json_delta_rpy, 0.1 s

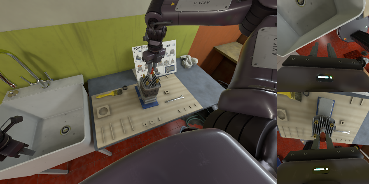R 499 -324 1106, 0 0 -100, 8 -100 0, 20. L 417 364 972, -4 3 -100, -67 -75 0, 30. Base. Head -28 52. Camera 122 -35 1501, 54 -29 -79, -47 -88 0

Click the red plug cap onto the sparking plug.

{"right": {"position": {"x": -0.2, "y": -0.5, "z": -3.1}, "grip": 0.00}}
